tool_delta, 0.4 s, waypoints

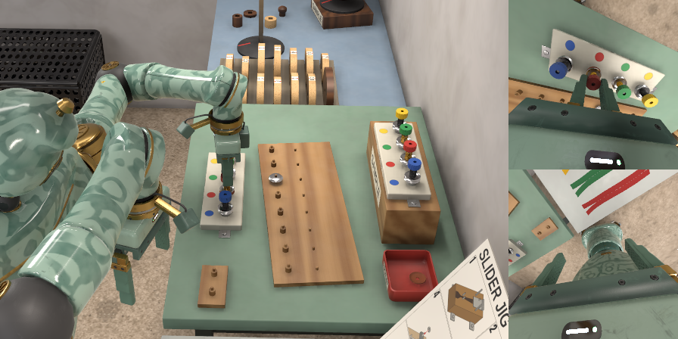R -156 783 780, 0 100 0, -32 0 -95, 110. L -51 945 1211, 0 100 -1, -11 1 99, 24. Base. Camera 1014, 0 61 79, 100 -1 0

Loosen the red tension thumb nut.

R500500500 L501500500499500395486 B500500500
